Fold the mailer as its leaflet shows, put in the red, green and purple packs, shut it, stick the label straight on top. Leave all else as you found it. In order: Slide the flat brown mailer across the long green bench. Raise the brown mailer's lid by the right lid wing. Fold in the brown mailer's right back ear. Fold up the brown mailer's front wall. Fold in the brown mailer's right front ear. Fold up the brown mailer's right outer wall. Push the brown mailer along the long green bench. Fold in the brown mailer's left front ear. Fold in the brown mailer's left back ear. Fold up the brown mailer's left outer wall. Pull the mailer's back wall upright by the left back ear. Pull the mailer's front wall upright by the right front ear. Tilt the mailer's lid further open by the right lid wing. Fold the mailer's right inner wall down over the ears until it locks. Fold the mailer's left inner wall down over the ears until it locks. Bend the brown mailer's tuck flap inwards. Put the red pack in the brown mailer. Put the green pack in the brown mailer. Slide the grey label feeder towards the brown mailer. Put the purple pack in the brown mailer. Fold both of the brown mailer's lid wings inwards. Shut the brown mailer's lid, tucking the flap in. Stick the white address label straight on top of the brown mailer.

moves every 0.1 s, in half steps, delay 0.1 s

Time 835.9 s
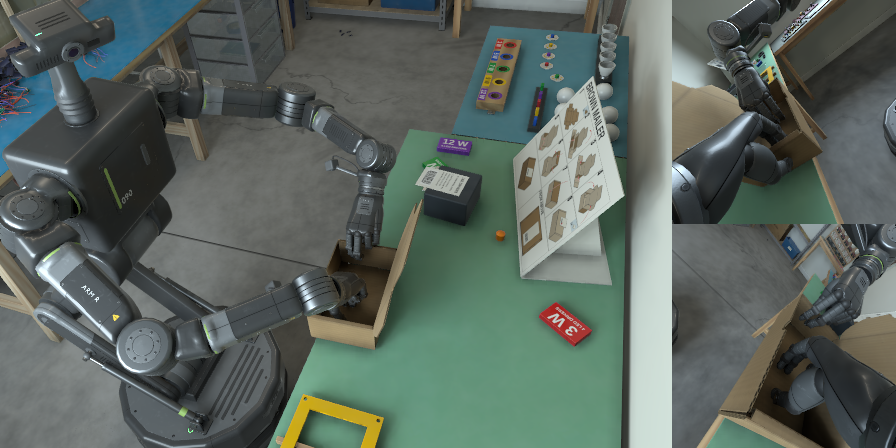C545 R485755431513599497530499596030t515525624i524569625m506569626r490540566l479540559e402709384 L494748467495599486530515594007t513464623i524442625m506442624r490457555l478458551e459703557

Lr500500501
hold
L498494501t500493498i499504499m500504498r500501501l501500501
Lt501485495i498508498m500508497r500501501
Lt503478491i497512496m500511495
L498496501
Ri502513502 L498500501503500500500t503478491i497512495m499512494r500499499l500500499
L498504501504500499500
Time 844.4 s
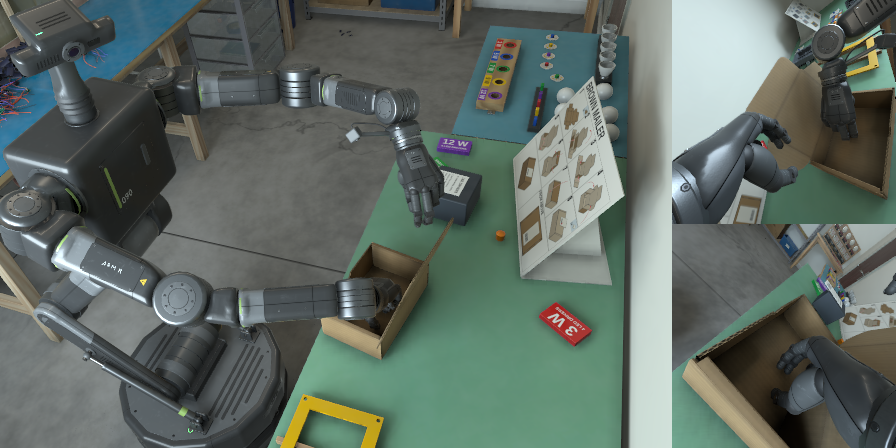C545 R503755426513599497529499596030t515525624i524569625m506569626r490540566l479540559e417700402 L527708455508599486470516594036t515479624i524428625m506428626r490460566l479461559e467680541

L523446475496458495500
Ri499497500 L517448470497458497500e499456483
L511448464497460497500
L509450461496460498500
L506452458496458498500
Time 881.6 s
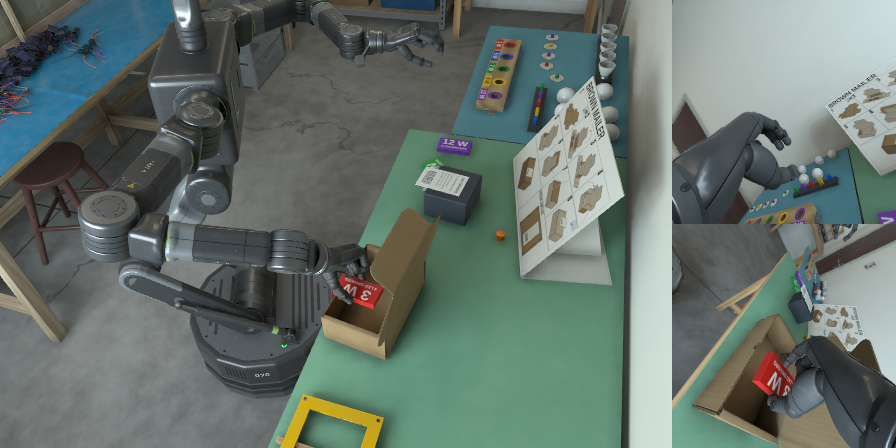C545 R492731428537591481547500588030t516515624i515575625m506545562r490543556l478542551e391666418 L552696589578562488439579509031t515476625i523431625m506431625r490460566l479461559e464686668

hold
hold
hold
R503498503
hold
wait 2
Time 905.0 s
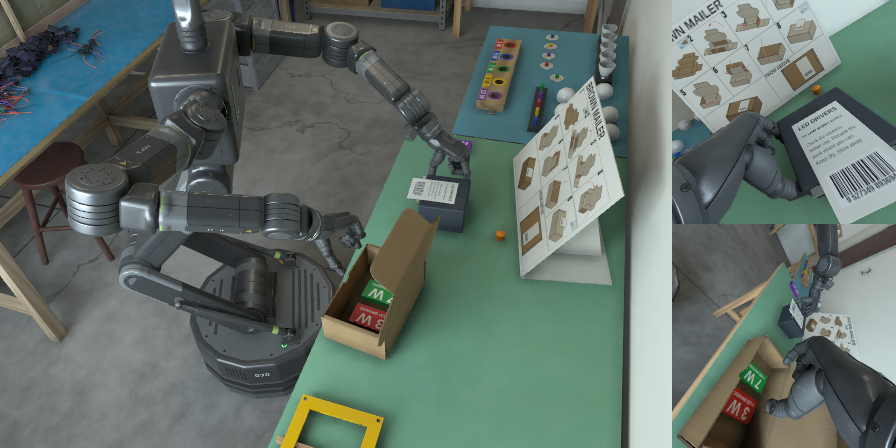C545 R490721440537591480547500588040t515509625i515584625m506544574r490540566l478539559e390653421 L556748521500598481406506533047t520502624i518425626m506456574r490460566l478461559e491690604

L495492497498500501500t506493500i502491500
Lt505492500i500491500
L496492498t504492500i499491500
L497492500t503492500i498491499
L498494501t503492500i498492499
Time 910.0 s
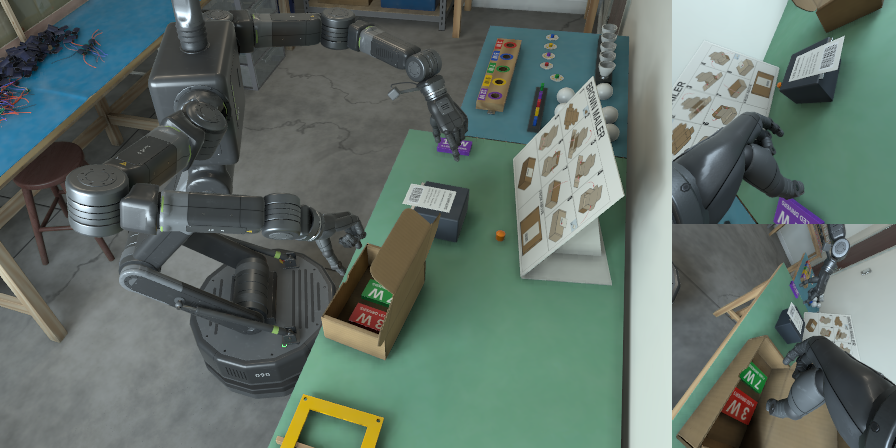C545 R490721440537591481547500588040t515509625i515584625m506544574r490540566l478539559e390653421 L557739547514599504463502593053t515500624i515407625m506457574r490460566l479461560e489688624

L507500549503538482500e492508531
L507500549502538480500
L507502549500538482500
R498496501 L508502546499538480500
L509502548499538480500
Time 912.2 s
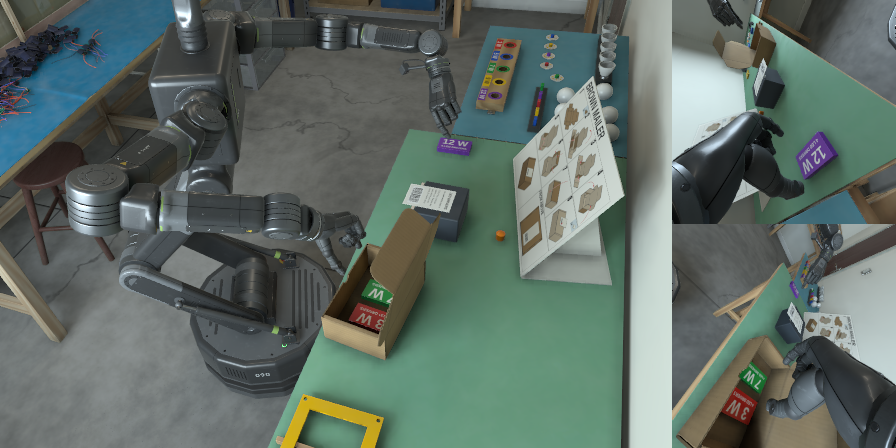C545 R490721440537591481547500588040t515509625i515584625m506544574r490540566l478539559e390653421 L563740572545588483535501594053t515500624i515407625m506457574r490460566l479461560e484696635

L513548500
L514568498
L513562500500500497500e504518471
L506552500
L503536503
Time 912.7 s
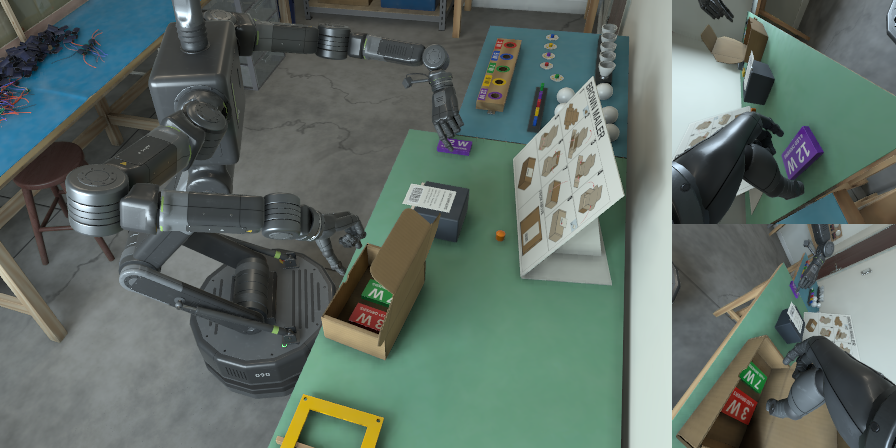C545 R490721440537591481547500588040t515509625i515584625m506544574r490540566l478539559e390653421 L566752571545587482535501594053t515500624i515407625m506457574r490460566l479461560e485700630

L498520501500500500500
hold
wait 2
Lt500495500i500505500
hold
Lt500495500i500505500
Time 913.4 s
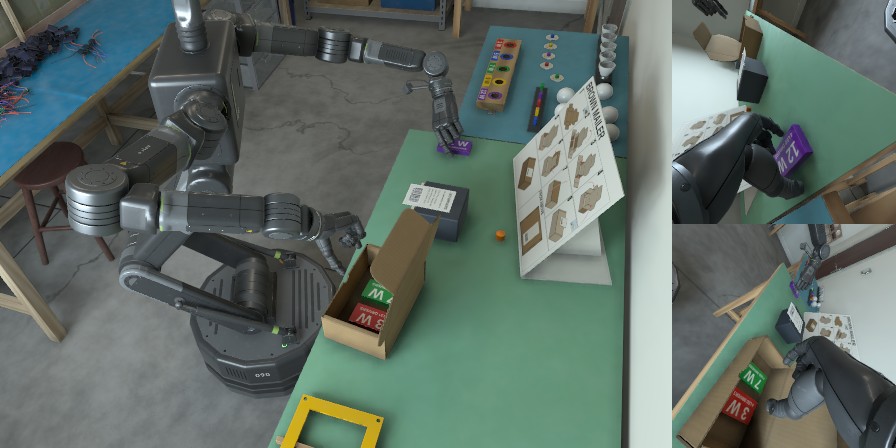C545 R490721440537591481547500588040t515509625i515584625m506544574r490540566l478539559e390653421 L566756571546587483535500594052t515499624i515408625m506457574r490460566l479461560e485701628

Lt500495500i500505500
Lt500495500i500505500
Lt500496500i500505500
Lt500496500i500505500
Lt500496500i500505500
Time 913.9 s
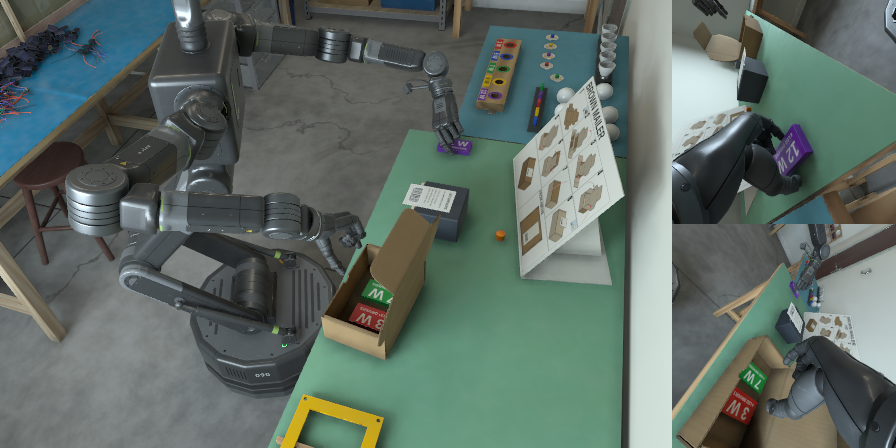C545 R490721440537591481547500588040t515509625i515584625m506544574r490540566l478539559e390653421 L566756571546587483535500594040t515491624i515416625m506457574r490460566l479461560e485701628

Lt500496500i500505500
Lt500497500i500505500
Lt500496500i500505500
Lt500496500i500505500
Lt500497500i500503500
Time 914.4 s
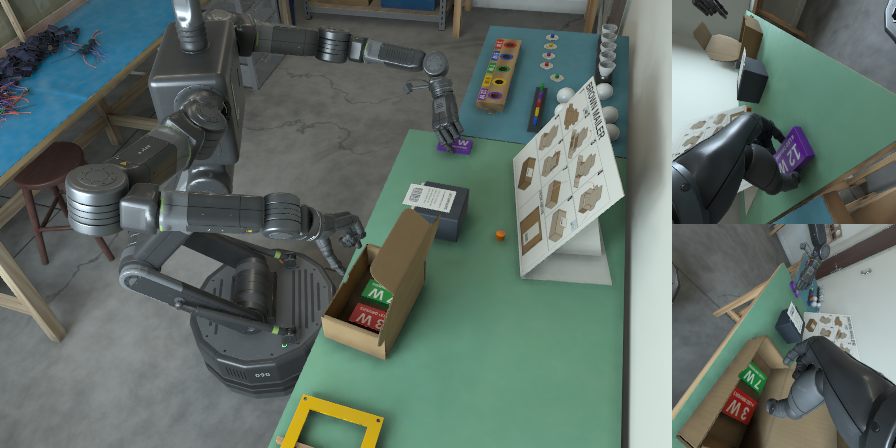C545 R490721440537591481547500588040t515509625i515584625m506544574r490540566l478539559e390653421 L566756571546587483535500594031t515486624i515423626m506457574r490460566l479461560e485701628

Lt501492499i501508499m500500498r500500498l500500498
Lt501486498i501513497m500500497r500500497
Lt501486498i501514497m500500497l501500497
Lt501484498i501515497m500500497r500500497
Lm500500497r500500497l501499497
Lm500500497
Lm500500497r500500497l500500498
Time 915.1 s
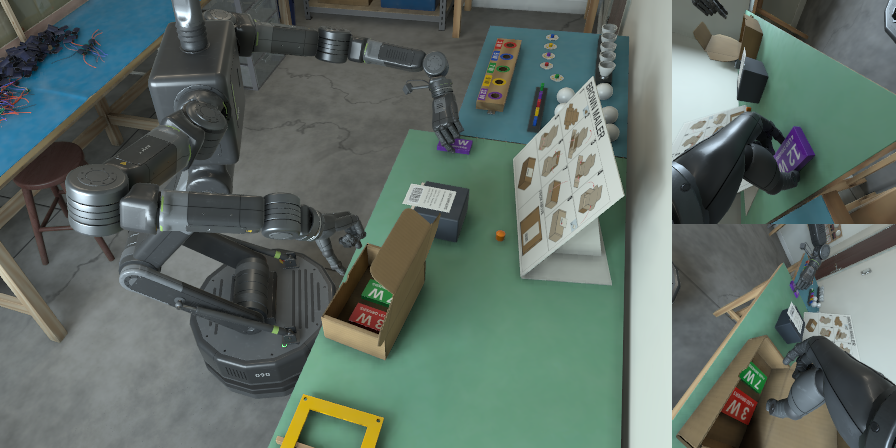C545 R490721440537591481547500588040t515509625i515584625m506544574r490540566l478539559e390653421 L566756571546587483535500594029t515485624i515425625m506456569r490460561l479460555e485701628

Lm500500497l500500498
L498496501m500500497r500499497l500500498
L498482501
L497466503m500500497l500499498
L494440505
L490422506m500499498r499499499
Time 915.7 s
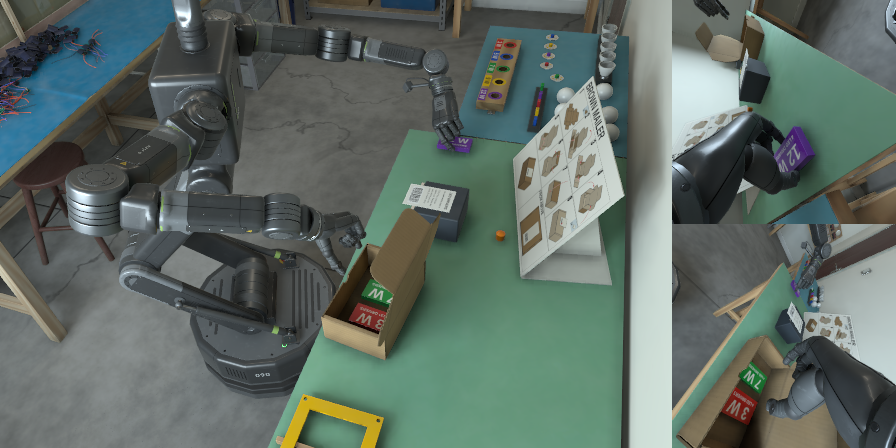C545 R490721440537591481547500588040t515509625i515584625m506544574r490540566l478539559e390653421 L566754571546587483535500594029t515485624i515425625m506456565r490459558l479460552e485700629

L488414508
L488422505
L491450502m500499500r500499499l500499500
hold
hold
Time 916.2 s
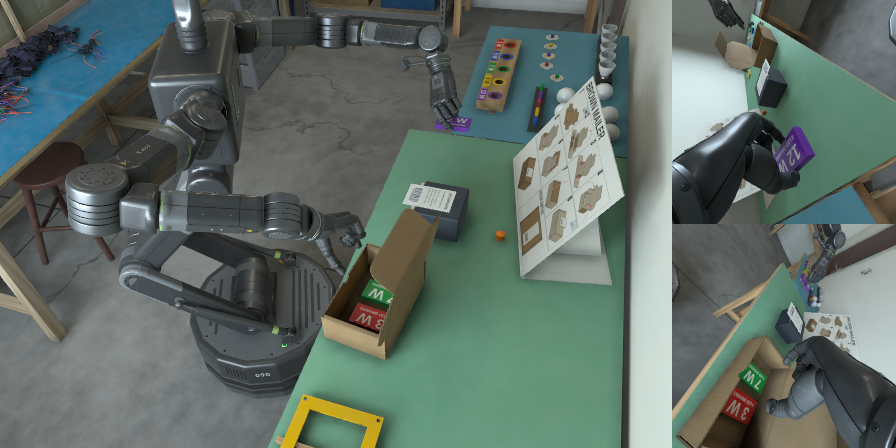C545 R490721440537591481547500588040t515509625i515584625m506544574r490540566l478539559e390653421 L564736572546587483535500594030t515485624i515425625m506455563r490458556l478459551e485694636

hold
L479484510e492490528
L457470518
L434452530
L421446533
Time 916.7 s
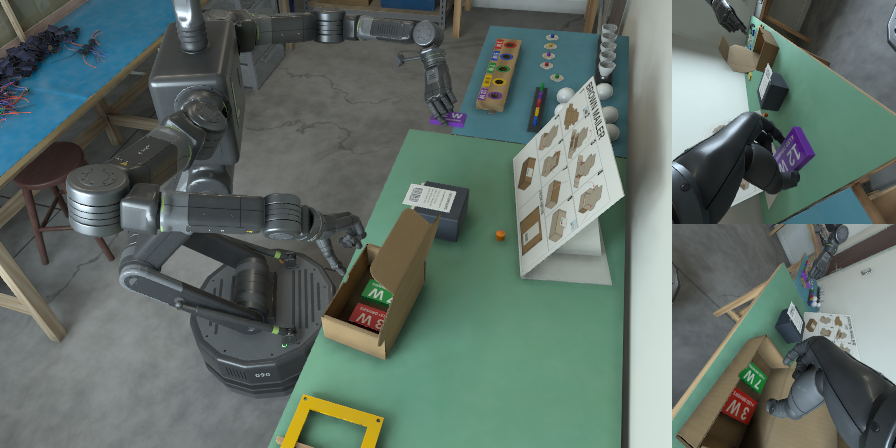C545 R490721440537591481547500588040t515509625i515584625m506544574r490540566l478539559e390653421 L560734573546587483535500594030t515485624i515425625m506455563r490458556l478458551e483693641

L413440534
L411440534e451474578
L411438534
L410438537
L410438537
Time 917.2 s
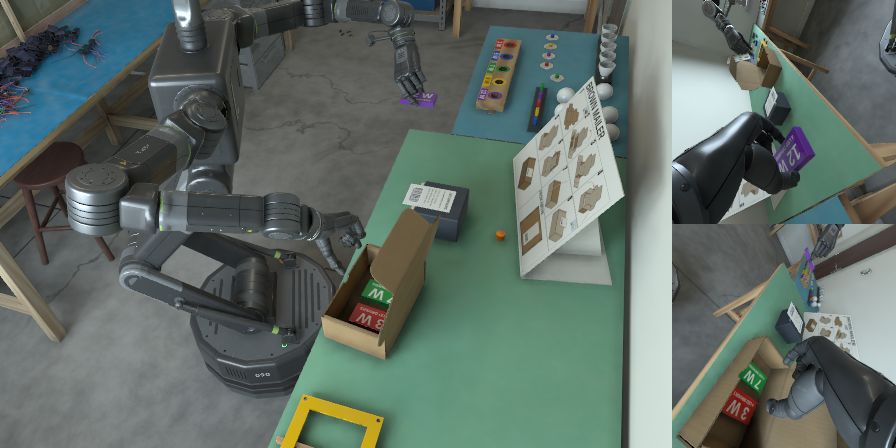C545 R490721440537591481547500588040t515509625i515584625m506544574r490540566l478539559e390653421 L539719582546587483535500594030t515485624i515425625m506455563r490458556l478458551e472688660

L410440537t500485498r500499500
L412440535
L416442534e447470545
L426448531e450472540
L441458524e461478528
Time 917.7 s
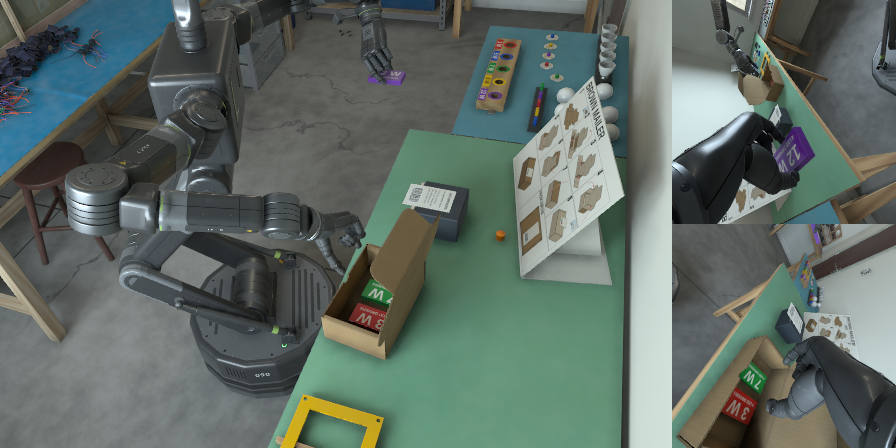C545 R490721440538591481547500588040t515509625i515584625m506544574r490540566l478539559e390653421 L518705590546587483535500594030t514485624i515425625m506455563r490457556l478458551e459682673

L466476516e476488518
Le491494505
L500500503
hold
hold
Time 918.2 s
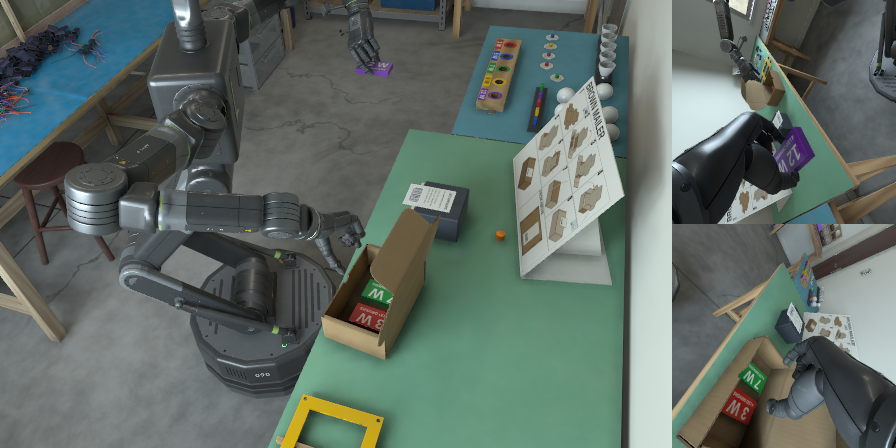C545 R490720440538591480547500588040t515509625i515584625m506544574r490540566l478539559e390653421 L512701592546587483535500594030t514485624i515425625m506455563r490457556l478458551e453679677

hold
L501498502
hold
L504498502
hold
L501500502
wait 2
B500497497
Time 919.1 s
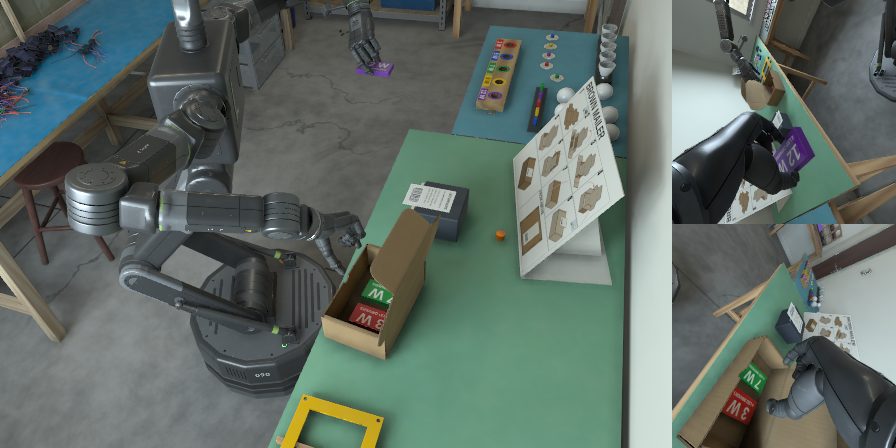C545 R490721440537591480547500588040t515509625i515584625m506544574r490540566l478539559e390653421 L512701592546587482535500594030t514485624i515425625m506455563r490457556l478458551e453679677

B499489487
B498478472
B497466456
B496455443
B494448434
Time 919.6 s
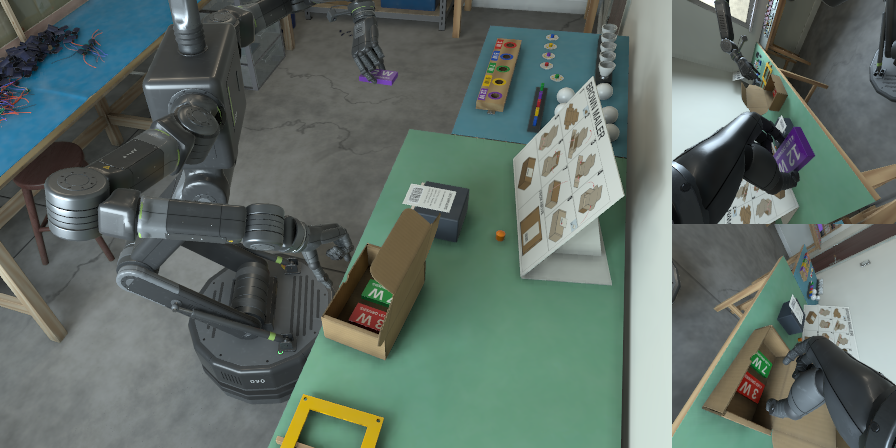C545 R481720428536591477553500585040t515509625i515584625m506544574r490540566l478539559e380653414 L515701578544587479542501591030t514485624i515425625m506455563r490457556l478458551e462679665

B493443427
B492440423
B492439423
B493443427
B494447432
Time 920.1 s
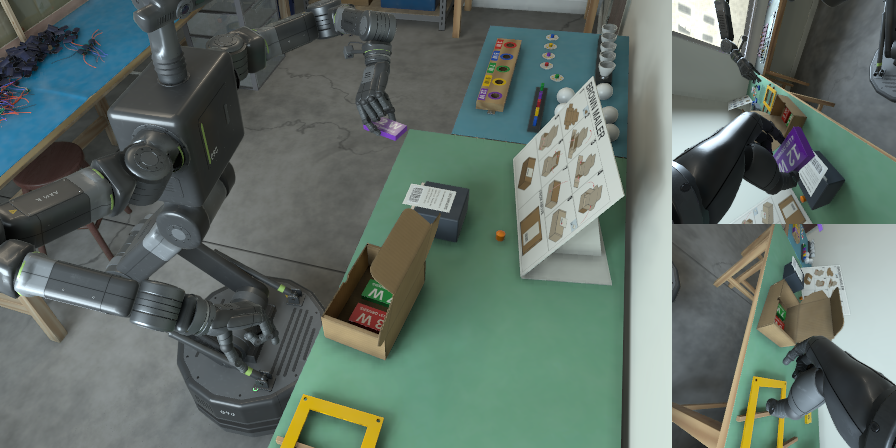C545 R443721382529591470573500569040t515509625i515584625m506544574r490540566l478539559e342653396 L513701518537587469564500577030t514485624i515425625m506455563r490457556l478458551e484679618

B495455442
B496465456
B498476469
B499488484
hold
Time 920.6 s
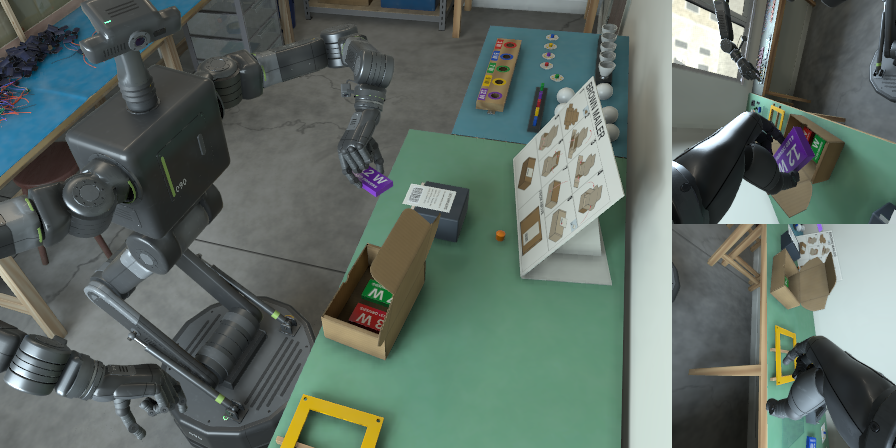C545 R407721356523591465584499554040t515509625i515584625m506544574r490540566l478539559e311653389 L502701477531587462577500564030t514485624i515425625m506455563r490457556l478458551e493679581

hold
hold
hold
hold
hold
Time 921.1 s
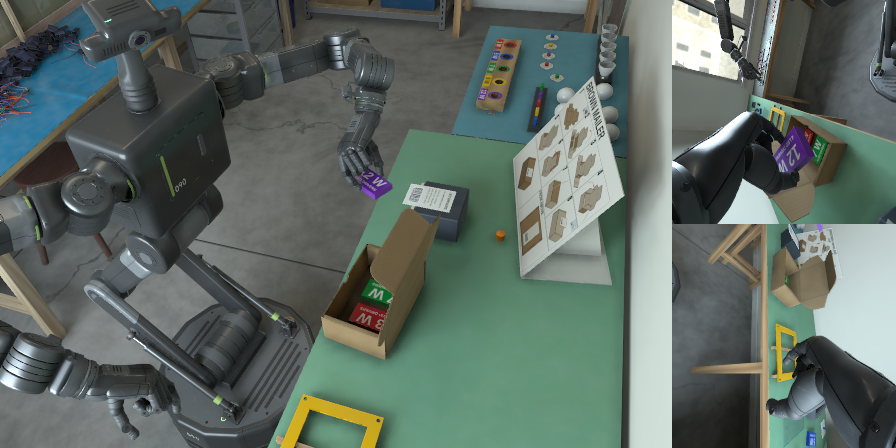C545 R406720357522591464585500553040t515509625i515584625m506544574r490540566l478539559e310653389 L502701476531587462578501563030t514485624i515425625m506455563r490457556l478458551e493679579

hold
hold
L499516480500494500500
L495536454500486500500
L490556427500478500500
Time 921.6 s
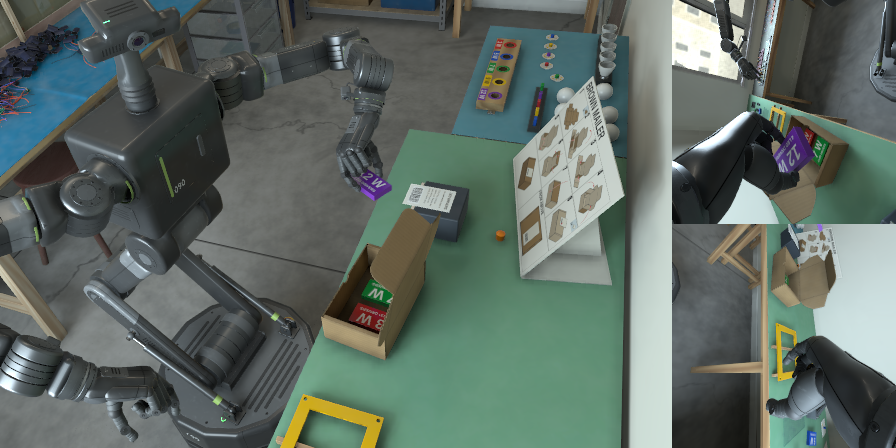C545 R406721356523591464585500553040t515509625i515584625m506544574r490540566l478539559e310653389 L502702475531587462577500564030t514485624i515425625m506455563r490457556l478458551e494680578

L489564415500474500500
L486570407500472500500
L487572404500472500500
L487574404500472500500
L488572408498472501500e515528409
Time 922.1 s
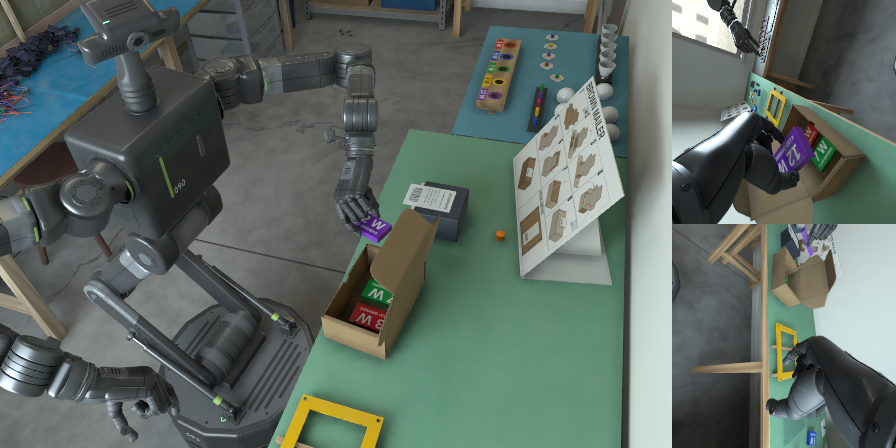C545 R406721356523591464585500553040t515509625i515584625m506544574r490540566l478539559e310653389 L499717455538588470563500578030t514485624i515425625m506455563r490457556l478458551e499685563

L490562420497474500500
L491550434499478498500
L496530461
hold
hold
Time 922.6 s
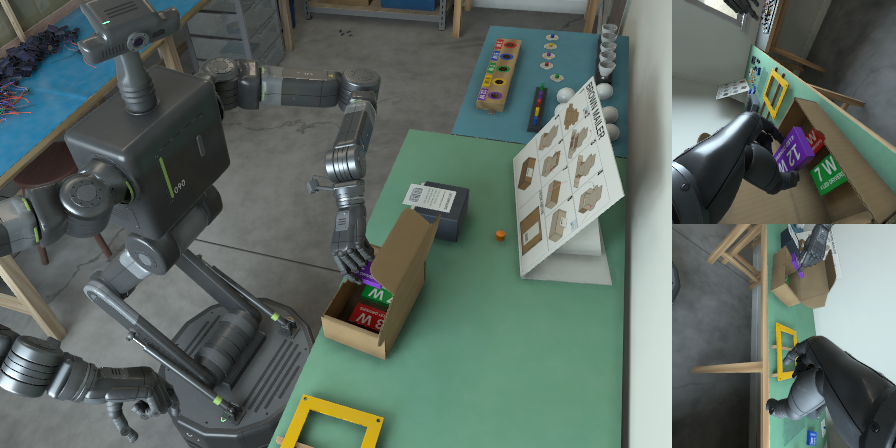C545 R406721356522591464585500553040t515509625i515584625m506544574r490540566l478539559e310653389 L496731438543588477547500588030t514485624i515425625m506455563r490457556l478458551e501691545

L500498503
hold
L504508499
L513526494498500501500
L519544492
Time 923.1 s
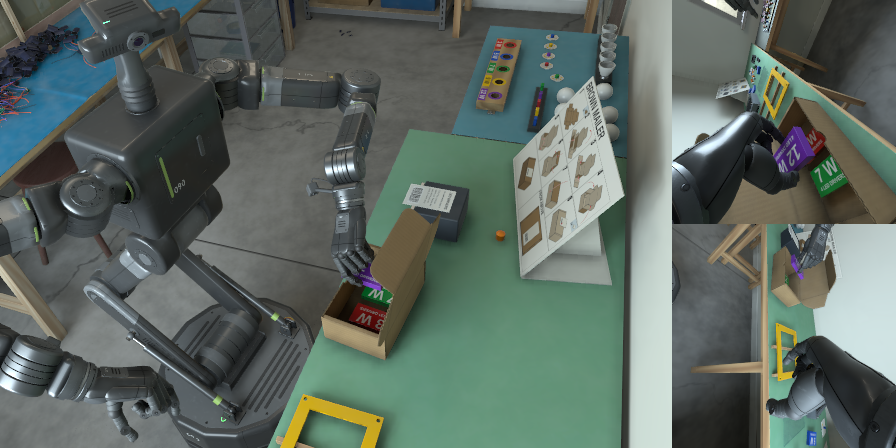C545 R406721356523591464585500553040t515509625i515584625m506544574r490540566l478539559e310653389 L497731437543587477547500588030t514485624i515425625m506455563r490457556l478458551e501691545

L521556490
L518558493
L515552496
L510544497
L507538496
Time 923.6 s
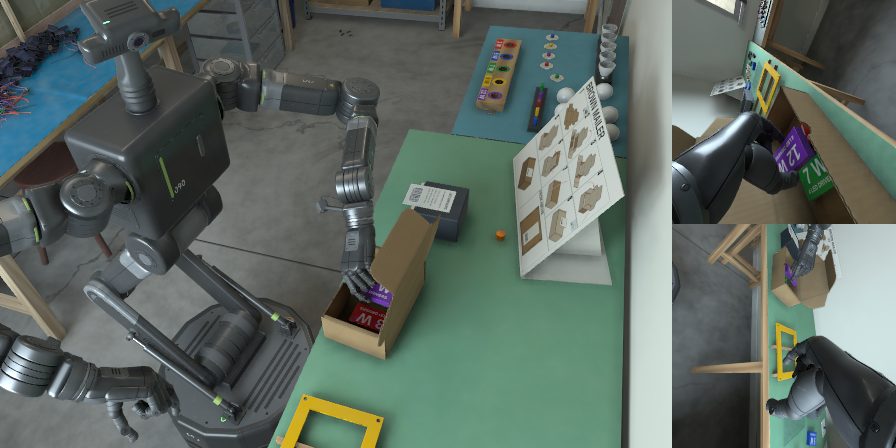C545 R406721356523591464585500553040t515509625i515584625m506544574r490540566l478539559e310653389 L501743435542588477547500588030t514485624i515425625m506455563r490457556l478458551e500698544

L506532498
L504526499
L504518502
hold
hold
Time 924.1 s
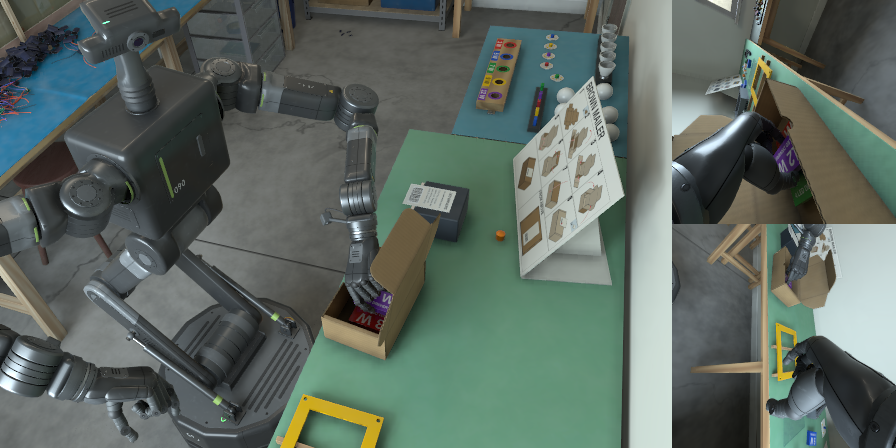C545 R406721356523591464585500553040t515509625i515584625m506544574r490540566l478539559e310653389 L502751434542588477547501588030t514485624i515425625m506455563r490457556l478458551e499701543

L501498502
hold
Lt501488499i501511499
Lt500496500i500504500
Lt500501500i500499500
Lt500502500
Lt500502500i500499500
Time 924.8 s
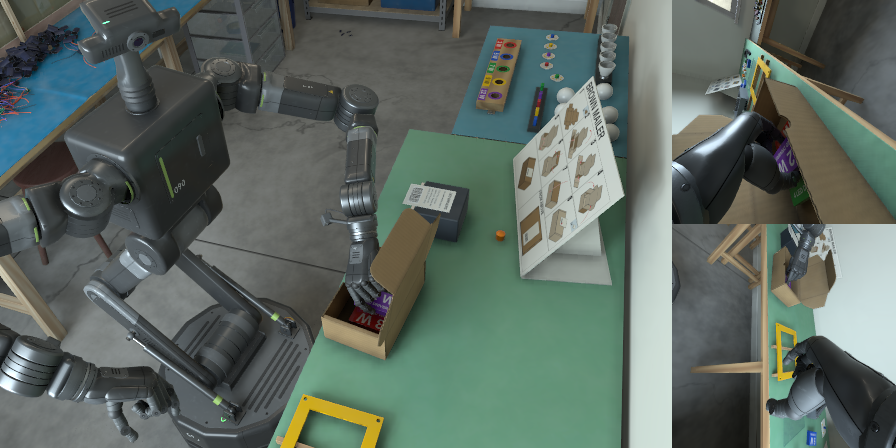C545 R406721356523591464585500553040t515509625i515584625m506544574r490540566l478539559e310653389 L502751434542588477547501588031t514485625i515424626m506455563r490457556l478458551e498702543

Lt500502500i500498500
Lt500505500i500494500m500501502r500501501l500501501
Li500493500m500501505r500500503l500500503
Lt500503500m500500506r500502506l500501504
Lt501500500m500500506r500501503
Lm500500506r500503504l501502504
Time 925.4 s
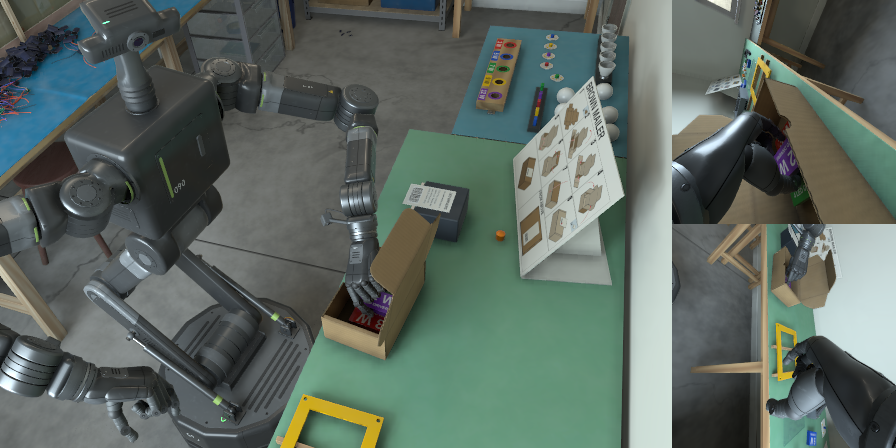C545 R406721356523591464585500553040t515509625i515584625m506544574r490540566l478539559e310653389 L502751434542588477547501588041t514491625i515416625m506456567r490458559l478459554e499701543

Lm500501505r500501505
L501496502l501501503
L500488503r500500502
L497476503r500500501l500500502
L492456506
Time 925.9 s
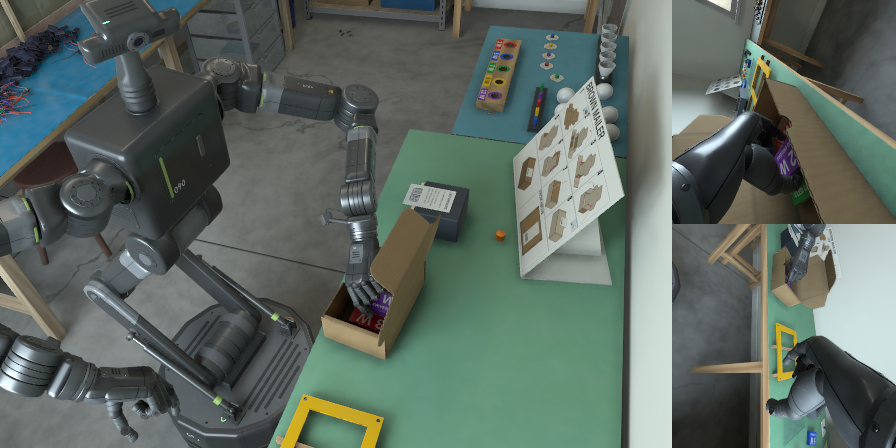C545 R406721356523591464585500553040t515509625i515584625m506544574r490540566l478539559e310653389 L502750434542588477547500588040t515491625i515416625m506456574r490460566l479461558e499701543

L488438508500498500500
L483418514e512456508
L477408522
L475406539
L478416555
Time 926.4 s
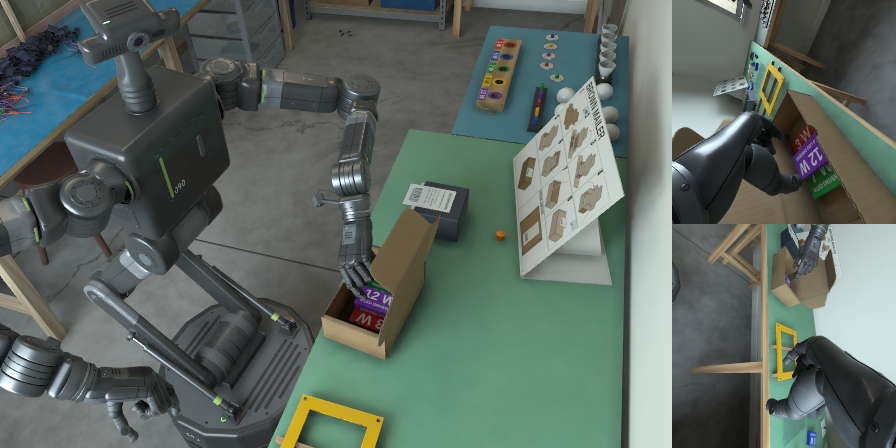C545 R406721356523591464585500553040t515509625i515584625m506544574r490540566l478539559e310653389 L499735437543587477546500589040t515491625i515416625m506456574r490460566l478461560e501694545

L482432565
L488450563
L494472542
hold
hold
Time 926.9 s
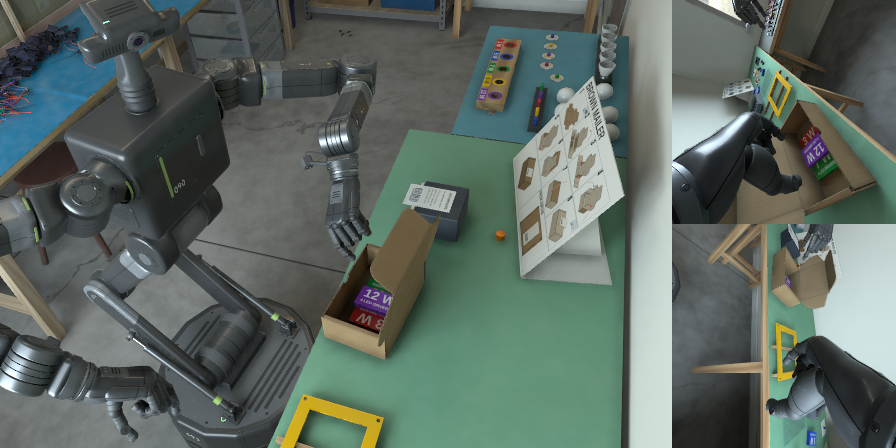C545 R406721356523591464585500553040t515509625i515584625m506544574r490540566l478539559e310653389 L495721450543587477546501589040t515491625i515416625m506456574r490460566l478461560e501686557

hold
hold
R519494507507506499500t500505500i500495500 L502494509498494504500t500495500i500505500
R540490513516514500500t500510500i500489500 L500488516495486512500t500490500i500511500
R561488519523522499500t500511500i500488500 L500480521493476519500t500489500i500512500
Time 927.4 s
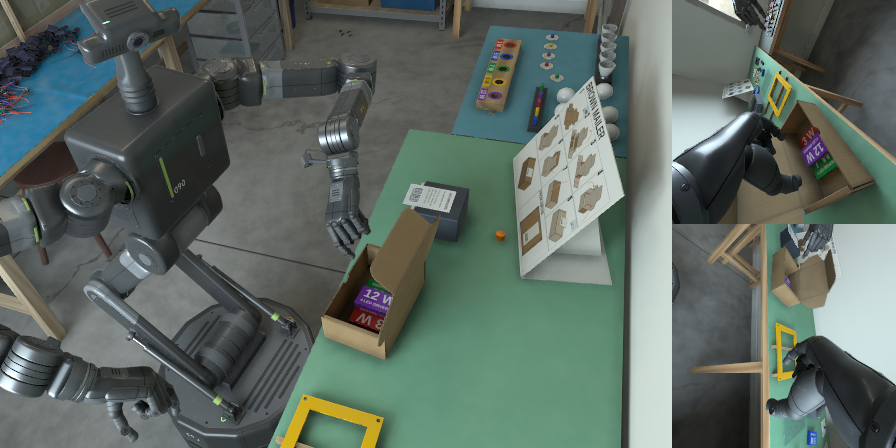C545 R406721356522591465585499552038t515510625i515583625m506544574r490540566l478539559e310653389 L495720450542588477545501589039t515490625i515417625m506456574r490460566l478461560e501686557

R573486522528526500500t500510500i500489500 L498478523489472525500t499490500i500511500
R579484525530528498500t500508500i500495500 L499476527491468526500t499492500i500506500
R580484524530530498500t500501499i500496499 L498476528489468527500t500497500i500504500
R579484525530530498500t500508498i501490498m500500498r500500498l500500499 L498474528489468527500t500500499
R579484525533530498500t500499500i500499500m500500501r500501500l501500500 L496474527489468527500t501495499i501507499r500500499l501500499
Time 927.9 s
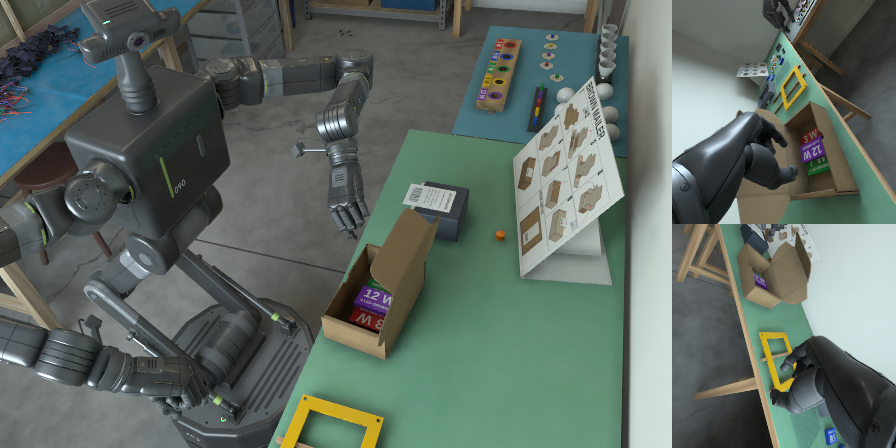C545 R422718361517597482594489532018t515523624i515569625m506544574r490540566l478539559e320655379 L494716455530593479523514596018t515476625i515430626m506456574r490460566l478461560e499687564

R579484525533530498500t500507499i500495499m500500499r500500499l501500499 L499476527489468527500t500498500i500501500r499500500l501500500
R580486524531530497500t500499501i499504501m500500501r500500501l500500501 L499476527489468527500r499500500
R578486523530530498500m500500501 L499476527489468525500r500500501
R578486523530530498500 L502478527489470525500
R578484523533530498500 L511480522491470526500e489492530
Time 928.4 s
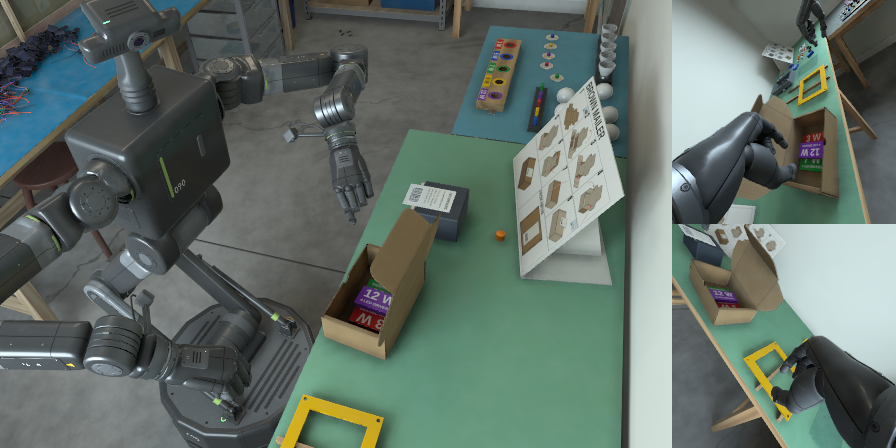C545 R441715367517599503598483506014t515526624i515567625m506543574r490540566l479539560e332670369 L492710461515596477493525597015t515475624i515432626m506456574r490460566l479461560e496687572

R578484523531530497500 L524486519489468527500
R578486523530530498500 L537490513489468527500
R577488526530530498500 L549494508489468527500
R577488526531530500500 L555496506491468526500
R576486525531530500500 L558498506489468525500
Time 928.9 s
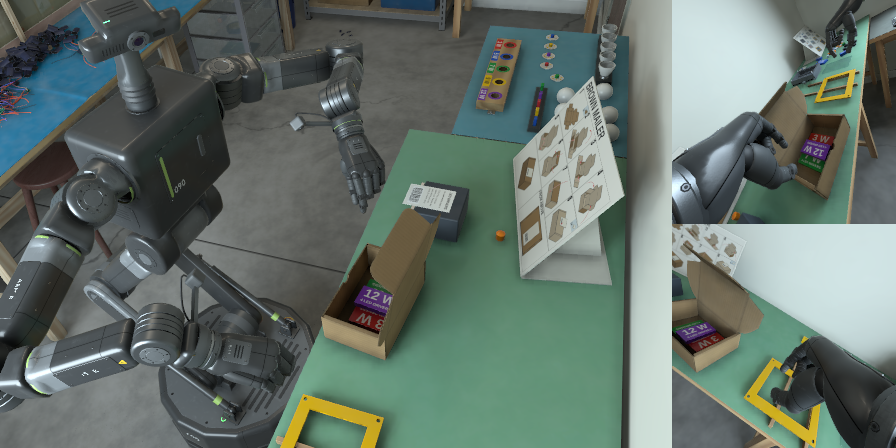C545 R459712373521595523596484477015t515525624i515568625m506543574r490540566l478539560e351693364 L498707464501596470463528589016t515475625i515432626m506456574r490460567l479461560e493686577

R576486525530530498500 L558498506488468526500
R574486526530528498500 L556498507488468526500
R574488526531528497500 L555496506488468526500
R573488525531530497500 L555498506489468525500
R573488525530530498500 L555498506491468526500
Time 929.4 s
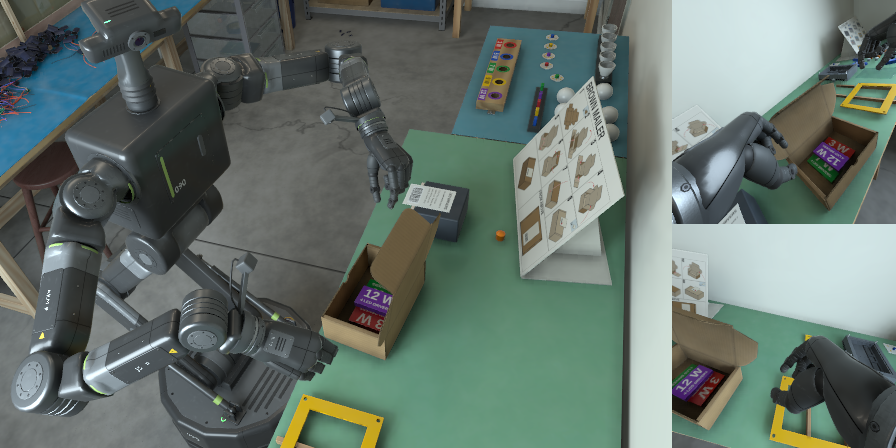C545 R478709380529586541588493452015t515525624i515568625m506543574r490540566l478539560e370702365 L511707465489591461436524573016t515475625i515432626m506456574r490460567l479461560e492688578

R570486524530528498500 L554498504491468526500
R563488522526526499500 L554496504489468525500
R550490518523522499500 L554496504489468525500
R532494513514514498500 L553496507489468525500
R516496507 L553498507488468526500e505498490
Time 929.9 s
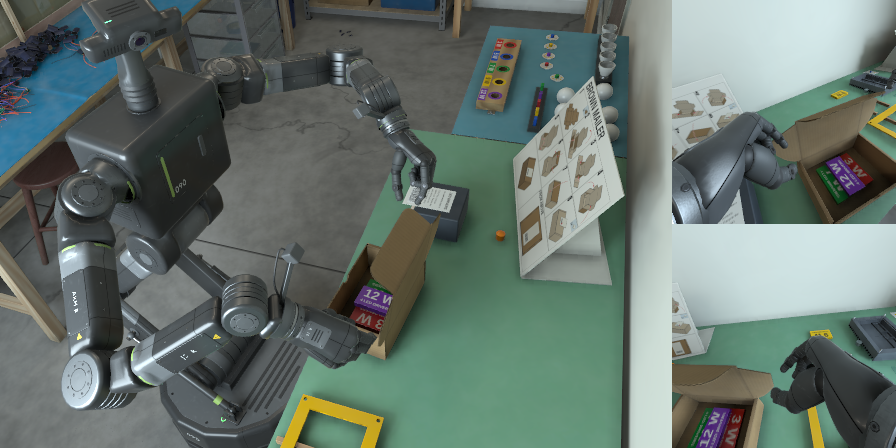C545 R494706385540575552575505434015t515525624i515568625m506543574r490540566l478539560e386706369 L524706466482585450415513552016t515475625i515432626m506456574r490460567l479461560e493690577

R505498503502502499500 L552498506488468526500
L551498504489470525500
R497498500 L544498502492474522500
L535498504494478518500
L521496503496486511500
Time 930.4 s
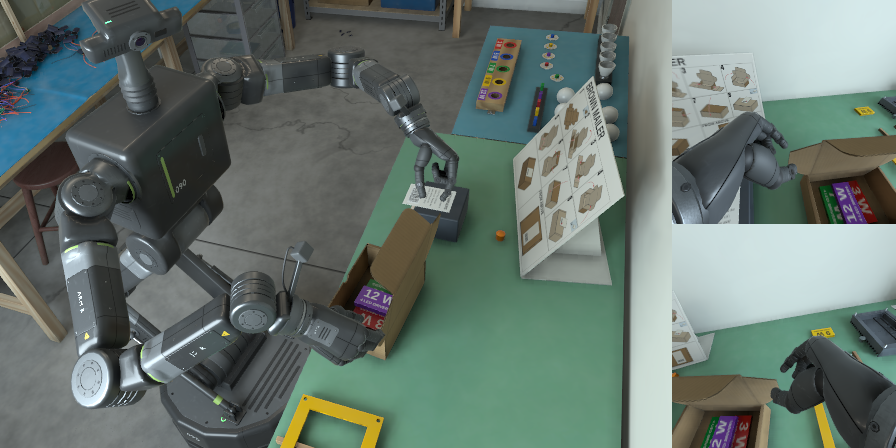C545 R497706386543573553573507432015t515525624i515568625m506543574r490540566l478539560e389707370 L537706466479576438404497529016t515475625i515432626m506456574r490460567l479461560e494690575

hold
hold
hold
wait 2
R496498501 L496498501
R494498500 L494496500
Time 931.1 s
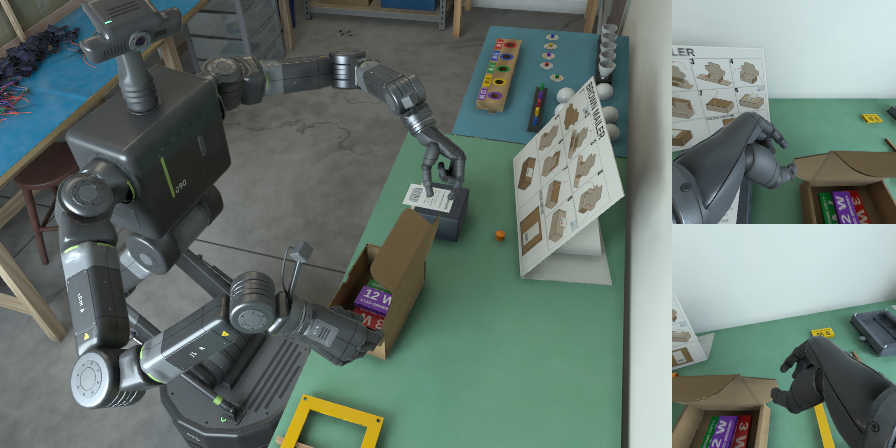C545 R497706386543573553573507432015t515525624i515568625m506543574r490540566l478539560e388707369 L540706466479574435403493523016t515475625i515432626m506456574r490460567l479461560e495690574

hold
hold
hold
R508512512 L492514488
R517528523 L486530475497498500500
R524542532 L480544461
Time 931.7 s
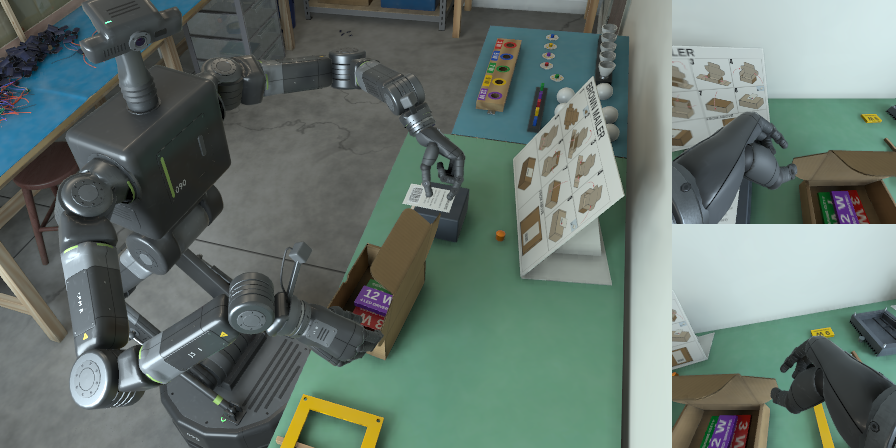C545 R497707386543573553573507432015t515525624i515568625m506543574r490540566l478539560e388707370 L539706466480574435403493523016t515475625i515432626m506456574r490460567l479461560e495690573

R527542532 L483544462
R522536529 L486538465
R517528523 L491528474
R508514512 L493514485
hold
